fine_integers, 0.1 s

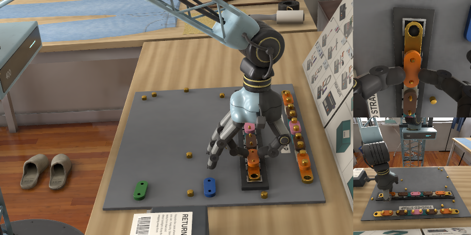R 756 -171 802, -7 0 -100, -100 0 7, 18, tips 0 -22 158, 30 95 176, 0 19 161, -30 97 176. Camera 714 -1305 1512, -10 88 -47, 99 6 -9
75583,-17123,80166,21911,-21812,-860,1803,0,-2215,15809,3034,9471,17598,0,1917,16064,-3034,9710,17572

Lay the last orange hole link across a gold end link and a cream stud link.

75522,-17119,79604,21910,-21814,-855,327,0,-1688,15564,3034,9463,17599,0,1079,15698,-3034,9671,17591
